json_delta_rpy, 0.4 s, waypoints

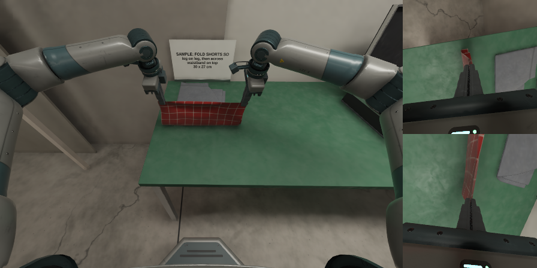R 688 -190 166, 25 0 -97, 97 -2 25, 2. L 697 175 167, 25 0 -97, 97 -2 25, 2. Base. Head 0 49. Camera 135 0 588, 66 0 -75, 0 -100 0

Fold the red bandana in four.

{"right": {"position": {"x": -41.7, "y": 0.5, "z": -37.8}, "rotation": {"roll": -0.5, "pitch": -7.3, "yaw": 0.0}, "grip": 0.00}, "left": {"position": {"x": -42.5, "y": 1.0, "z": -38.3}, "rotation": {"roll": -0.1, "pitch": -7.3, "yaw": 0.0}, "grip": 0.00}, "base": {"forward": 0.0, "left": 0.1, "turn_left": 0.0}}
